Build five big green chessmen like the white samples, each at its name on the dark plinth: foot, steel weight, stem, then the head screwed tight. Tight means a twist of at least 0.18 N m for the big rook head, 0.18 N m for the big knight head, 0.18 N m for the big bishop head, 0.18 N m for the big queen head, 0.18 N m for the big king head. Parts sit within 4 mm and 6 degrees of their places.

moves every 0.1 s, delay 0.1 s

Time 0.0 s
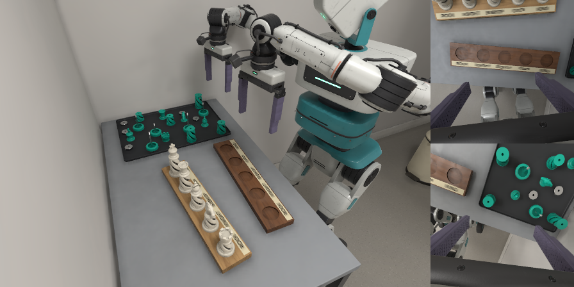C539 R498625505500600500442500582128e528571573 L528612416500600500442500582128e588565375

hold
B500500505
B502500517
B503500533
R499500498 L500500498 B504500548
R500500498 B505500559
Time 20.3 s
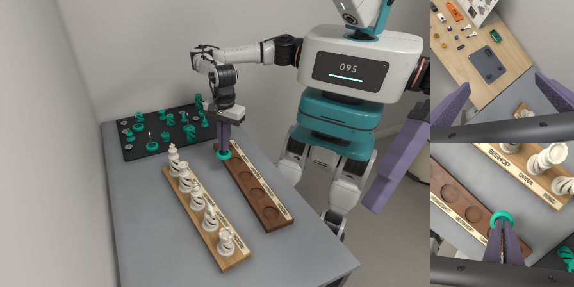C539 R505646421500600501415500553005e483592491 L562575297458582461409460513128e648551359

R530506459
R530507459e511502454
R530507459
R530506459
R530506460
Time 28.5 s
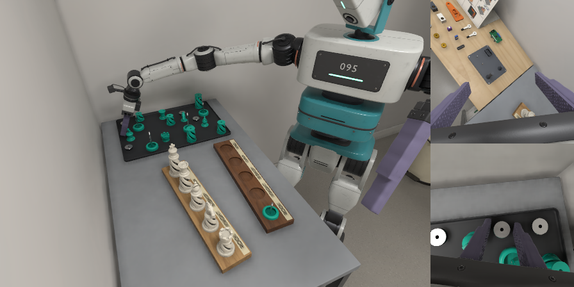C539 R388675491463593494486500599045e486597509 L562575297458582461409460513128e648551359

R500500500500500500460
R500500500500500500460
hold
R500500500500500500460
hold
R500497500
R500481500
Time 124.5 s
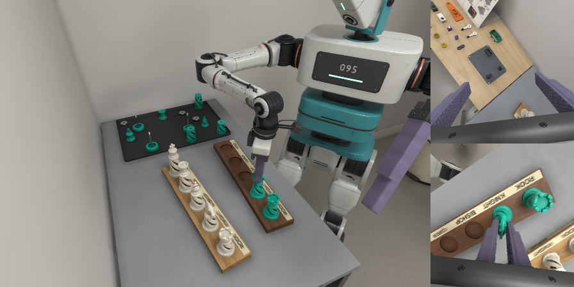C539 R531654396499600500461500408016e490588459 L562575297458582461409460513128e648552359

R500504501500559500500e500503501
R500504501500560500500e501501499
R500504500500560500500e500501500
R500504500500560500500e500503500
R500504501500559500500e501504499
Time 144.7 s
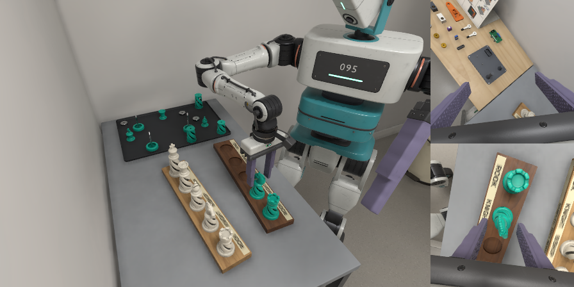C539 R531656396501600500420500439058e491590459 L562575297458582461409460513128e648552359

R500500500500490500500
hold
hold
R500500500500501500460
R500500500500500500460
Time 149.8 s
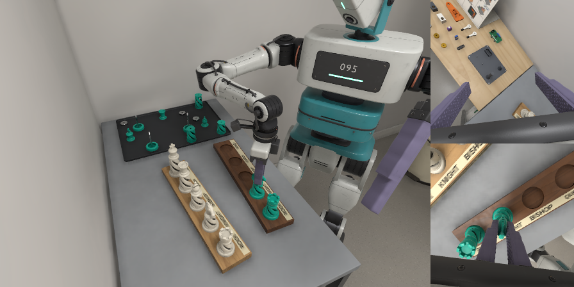C539 R531656396500600499529501596016e491594459 L562575297458582461409460513128e648552359

R500501501501451500500e500496499
R500501501501447501500
R500501501501446501500
R499501501501446501500
R499501500501446500500e499495500
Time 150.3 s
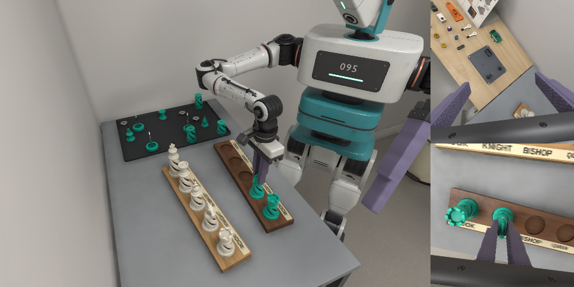C539 R531656396500600499444500583016e491593460 L562575297458582461409460513128e648551359

R499501500500446501500
R500501500500446501500
R499500500500446501500
R499501500500446501500
R500501500500446501500e500496499
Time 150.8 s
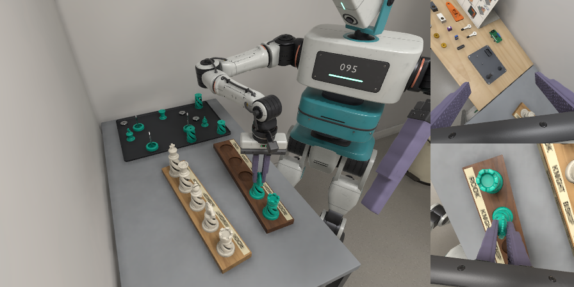C539 R531656396501600500400501494016e491592460 L562575297458582461409460513128e648552359

R500501500500446501500
R499501500500446501500
R499501500500446501500
R499501500499446501500e500494499
R499501500499446501500
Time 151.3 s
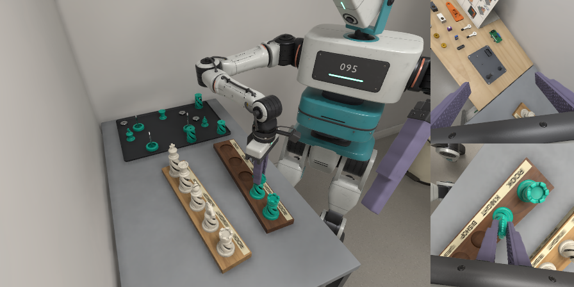C539 R531656396501600500454501411016e491591459 L562575297458582461409460513128e648552359

R499501500500446501500
R499501499500446501500
R499501499499446500500
R499501500499446500500
R500501499499446500500e499495501
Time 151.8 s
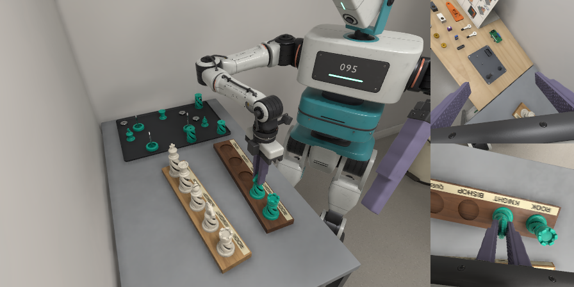C539 R531656396500600501553501415016e491589459 L562575297458582461409460513128e648552359

R500501499500446500500
R500501499500446500500
R500501500499447500500
R500501500499457499500
R500501500500469499500
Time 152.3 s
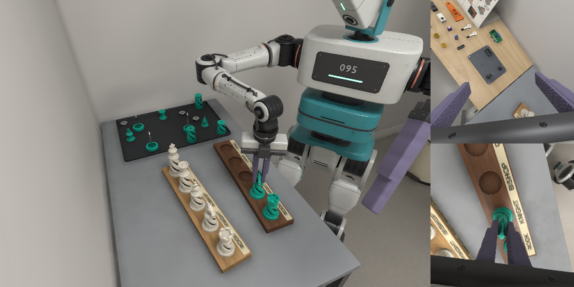C539 R531656396499600500600501501016e490588459 L562575297458582461409460513128e648552359

R500501499500483500500
R500501500
hold
hold
R500501500500500500515
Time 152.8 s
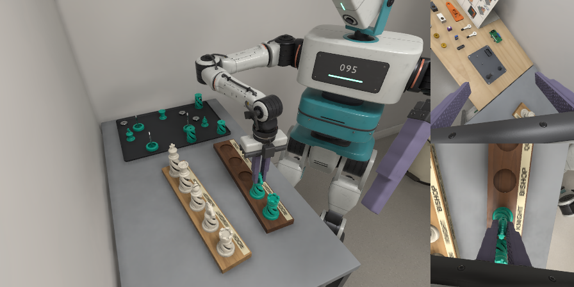C539 R531656396500600500596500530016e490588459 L562575297458582461409460513128e648552359

R500501500500500500510
hold
hold
R500489500
R499471501e500484499
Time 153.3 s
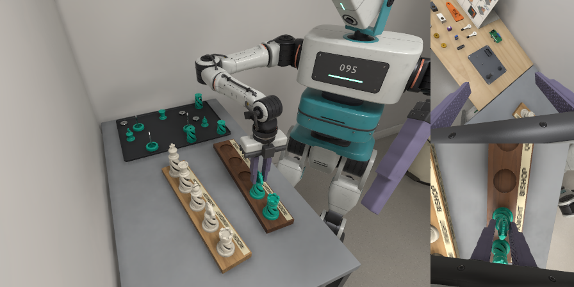C539 R531656396500600500595500530026e490588459 L562575297458582461409460513128e648552359

R494464505500503500500e498480506
R485470513501508500500
R478482519501518499500
R475494522501530498500
R471500525502538498500
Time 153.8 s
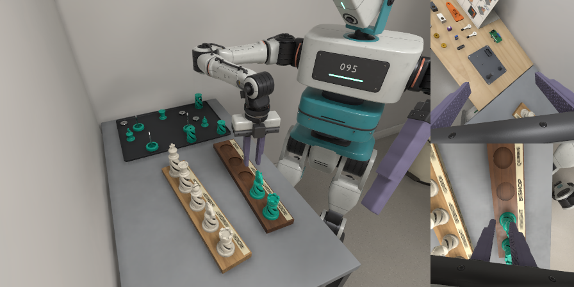C539 R524642402501600500600499509026e487581466 L562575297458582461409460513128e648552359

R466502530502541498500
R463503533502541498500e493498545
R461503534502540498500e496498544
R461502533502540498500
R462502533502540498500
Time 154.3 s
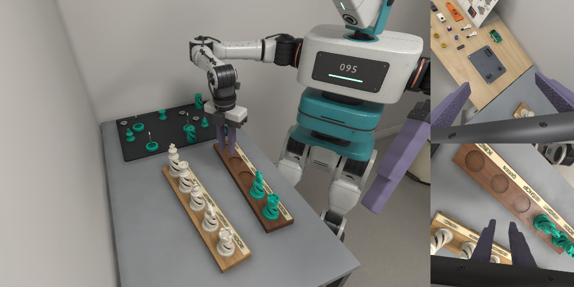C539 R504643419506600501577496437026e483582489 L562575297458582461409460513128e648552359

R462502533502540499500
R461502532502540499500
R461502532502540499500
R461503533502541498500
R461503533502540498500
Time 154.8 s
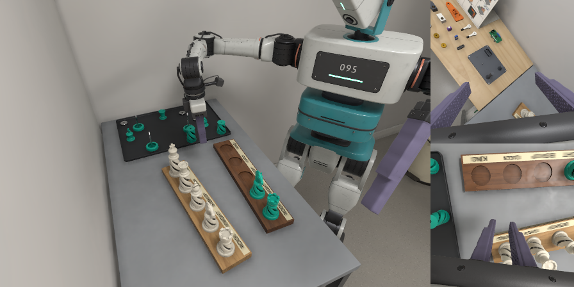C539 R482644437509600498510497401026e485583511 L562575297458582461409460513128e648552359

R461502533502540499500
R461502532501540499500
R461502532500540499500
R460502532499540500500
R460502531498540501500
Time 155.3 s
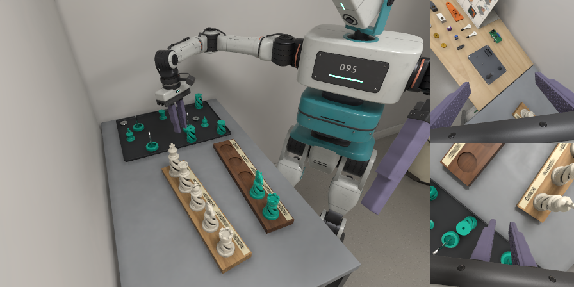C539 R460646455509599492437499422026e490584525 L562575297458582461409460513128e648552359

R460503532498540501500
R459502532498540501500
R459502532498540500500
R459502533498541500500
R459502533498541501500
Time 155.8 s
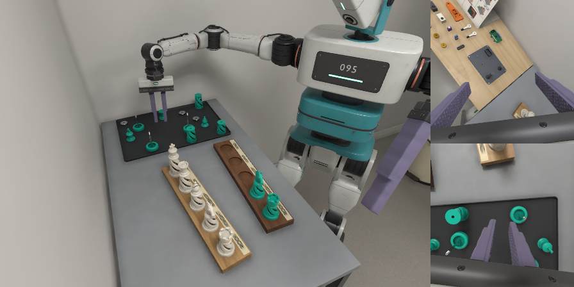C539 R437647472499599484401498490026e494583532 L562575297458582461409460513128e648552359

R459502533498540501500
R459502533498540501500
R458502533498540501500
R461502532498541500500
R465502529498543500500
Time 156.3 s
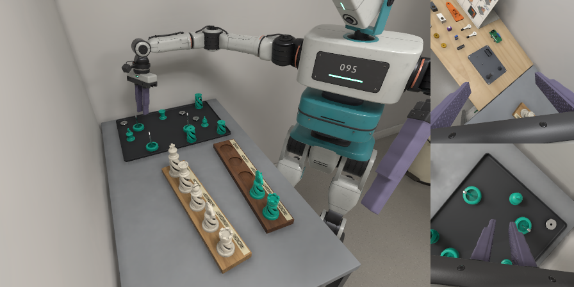C539 R414648490487598486422499563026e492584531 L562575297458582461409460513128e648552359

R472507523499534501500e492500486
R480516516500516501500e493501486
R487517510e495502489
Re498502495
R499501500
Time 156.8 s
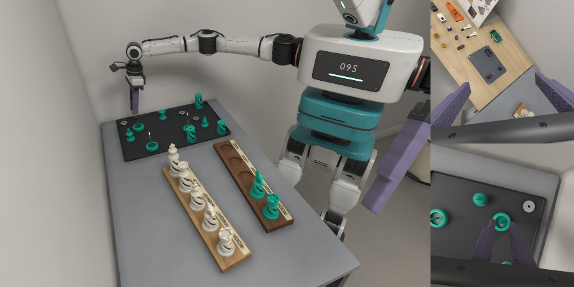C539 R402654500482598490453500588026e488585522 L562575297458582461409460513128e648551359

hold
hold
R500512500
R500524500
R500526499
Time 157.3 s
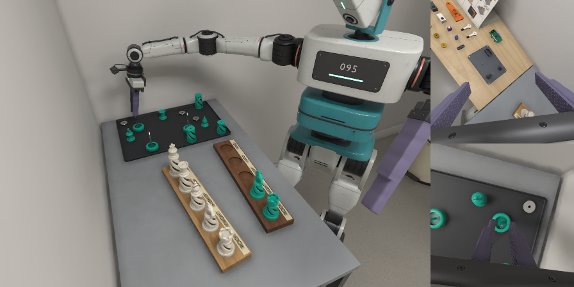C539 R402657500482598490452500588026e488585522 L562575297458582461409460513128e648552359

R500521499
R501512500
hold
hold
hold
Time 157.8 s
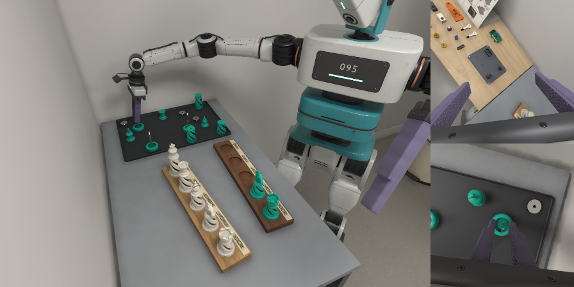C539 R403665500482598490452500588026e488587520 L562575297458582461409460513128e648552359

R500500500500501500474
hold
hold
hold
hold
hold
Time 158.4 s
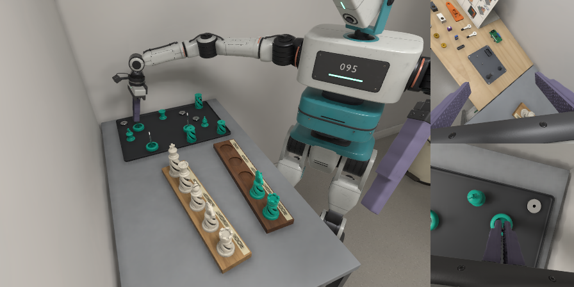C539 R403665500482598490453500588005e488587520 L562575297458582461409460513128e648552359

R502498498500499500500
R513493490500498500500
R526487481500497500500
R536488474500496500500
R541492470499494499500
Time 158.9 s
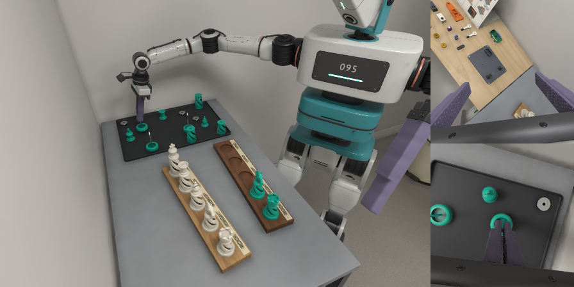C539 R410661494481598490450499587005e491585528 L562575297458582461409460513128e648552359

R544495468499494499500
R545496468499494499500e511498517
R545496468500494499500e508500512
R544496468500495499500e504500507
R544495468500495499500e502499504
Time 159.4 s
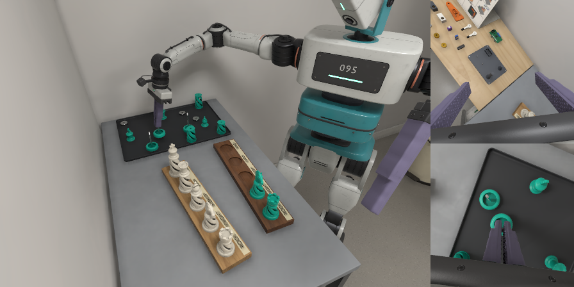C539 R435658477482598488441499581005e498583539 L562575297458582461409460513128e648552359

R544495468500494499500e501500501
R544496468500494499500e498500498
R544496467499494499500e496501495
R544496468499494499500
R544495468500494499500
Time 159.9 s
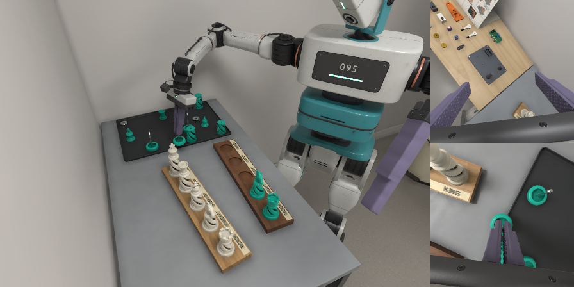C539 R459656460484598486433499574005e498582539 L562575297458582461409460513128e648552359

R543495468500494499500
R543496468500495499500
R544496468500495499500
R544495468500494499500
R544495468500494499500
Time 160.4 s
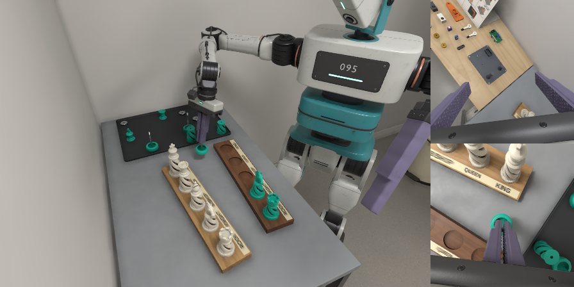C539 R484653443486598485425499566005e492584530 L562575297458582461409460513128e648552359

R544496469500494499500e484502462
R543495468500494500500e485501458
R543495468499494500500e488501452
R544496468499494499500
R543496469500495499500
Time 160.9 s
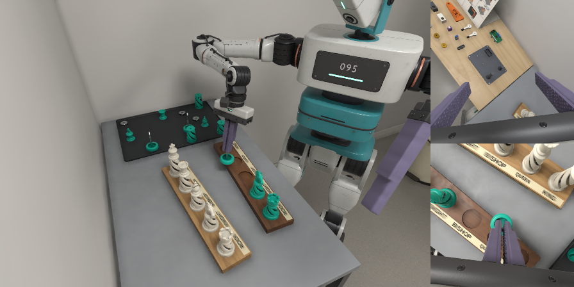C539 R508651425487598483418499558005e484585507 L562575297458582461409460513128e648552359

R535503475500496500500
R525512482500497500500
R513511491499498499500
hold
R500500500
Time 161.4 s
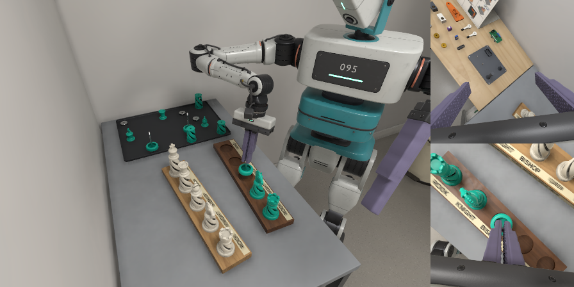C539 R523653415489598482415500553005e483588486 L562575297458582461409460513128e648552359

R500500500
R500501500
R500507500
R500514500
R500516500
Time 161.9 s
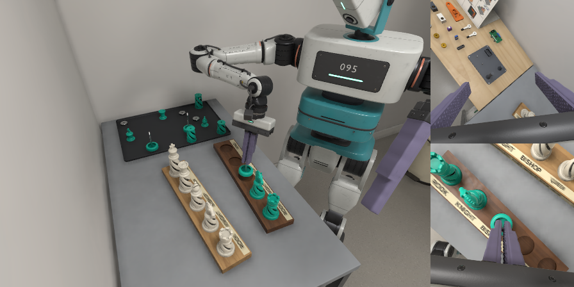C539 R523655415489598482415500553005e483589486 L562575297458582461409460513128e648552359

R500514500
R500511500
R500509500
R500505500
hold
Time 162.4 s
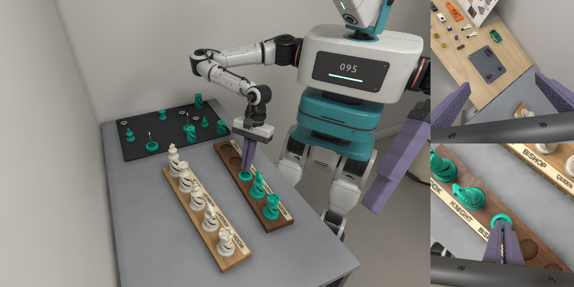C539 R522662415489598482415500553005e483592486 L562575297458582461409460513128e648552359

hold
R500502500500500500540
hold
hold
hold
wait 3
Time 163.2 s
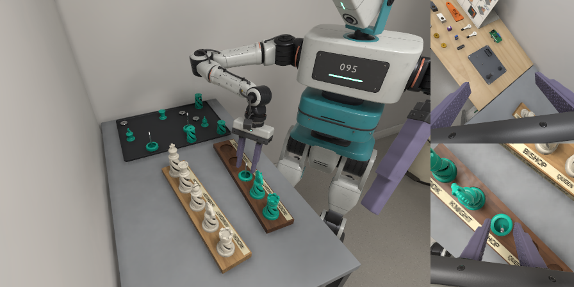C539 R522662415489598482415500553045e483593486 L562575297458582461409460513128e648552359

hold
R500491501e500492499
R499473502
R494464509501500500500
R486470523
R478482535502501499500
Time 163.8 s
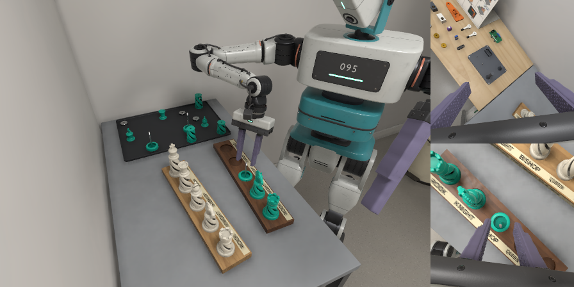C539 R521653417489598482415500553045e483587488 L562575297458582461409460513128e648551359

R473494543502501498500
R472500546502501498500
R472502547503501499500
R472502547503501499500
R471502547503501499500
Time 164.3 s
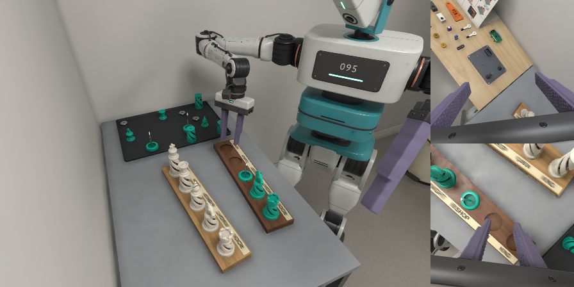C539 R507648440491599486416500554045e488584520 L562575297458582461409460513128e648552359

R471502546502501499500
R471502546502501499500e532497543
R471502547503501499500e532499537
R472502547503501499500e531500531
R472502547503501499500
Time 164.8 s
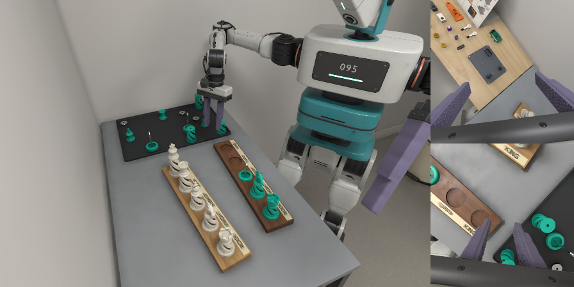C539 R491650466494599489417501556045e505582547 L562575297458582461409460513128e648552359

R473502547503501499500
R473502547503501499500
R473502548502502499500
R473502548502502499500e517499510
R474502548503501499500e511501506
